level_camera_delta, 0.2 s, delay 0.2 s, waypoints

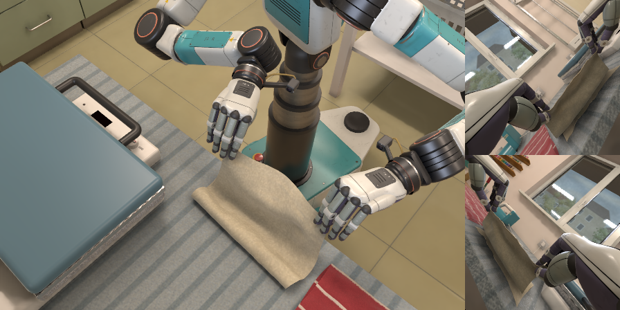R -5 708 513, -31 73 -61, -13 -67 -73, 0, tips 15 42 123, 21 53 121, 4 49 124, -13 48 120, -28 50 106. L 155 708 367, -56 73 -40, 71 67 23, 0, tips 16 -42 123, 22 -54 121, 5 -49 124, -12 -47 120, -28 -50 106. Camera 792, 0 81 58, 100 0 0

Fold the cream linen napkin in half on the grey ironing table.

R500500500499500500501t502518492i499491497m501494497r500501500 L502500500500500500500t501480491i498509497m500508496r500500500l500499500
